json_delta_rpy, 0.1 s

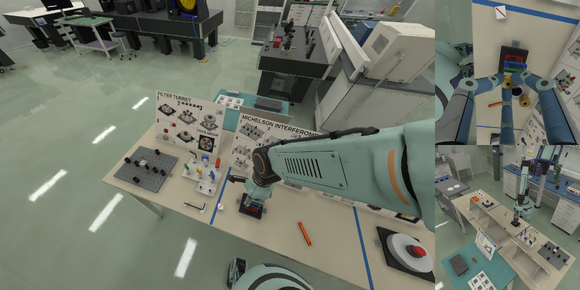R 264 173 158, 0 0 -100, 93 -36 0, 16, tips 0 -15 146, 15 7 146, -15 7 146. Base. Camera 41 235 699, 59 20 -78, 33 -95 0

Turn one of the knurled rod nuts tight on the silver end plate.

{"arm": {"rotation": {"roll": 0.0, "pitch": 0.0, "yaw": -0.7}, "grip": 0.01}}
